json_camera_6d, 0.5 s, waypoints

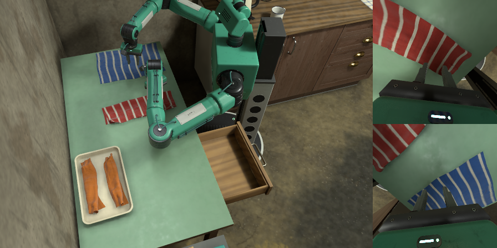R -300 -350 1751, -4 59 80, -99 -12 4, 41. L -162 -156 1675, -3 60 80, 76 -50 41, 37. Base. Camera 2139, 2 -60 -80
{"right": {"position": [-0.300, -0.350, 1.751], "rotation": [-0.121, 0.797, -0.592, -0.992, -0.120, 0.042], "gripper": 0.041}, "left": {"position": [-0.162, -0.156, 1.675], "rotation": [-0.646, -0.625, 0.439, 0.763, -0.504, 0.405], "gripper": 0.037}, "base": [0.000, 0.000, 0.000]}

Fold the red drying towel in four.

{"right": {"position": [-0.327, -0.354, 1.759], "rotation": [0.303, 0.772, -0.560, -0.952, 0.214, -0.219], "gripper": 0.043}, "left": {"position": [-0.082, -0.166, 1.734], "rotation": [-0.313, -0.768, 0.559, 0.949, -0.223, 0.225], "gripper": 0.040}, "base": [0.000, 0.000, 0.000]}
